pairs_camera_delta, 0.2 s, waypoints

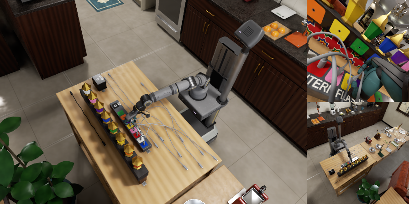R -160 146 1607, -11 67 73, -92 20 -33, 14, tips 14 21 91, 14 58 92, 5 36 61. Base. Camera 1444, 5 -60 -80

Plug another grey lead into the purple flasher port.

position x=+0 y=-1 z=+0 grip=+1 thumb thumb_x=+0 thumb_y=-1 thumb_z=-1 index index_x=+0 index_y=+1 index_z=+0 middle middle_x=+0 middle_y=+0 middle_z=+1 | base forward=+0 left=+0 turn_left=+0.0
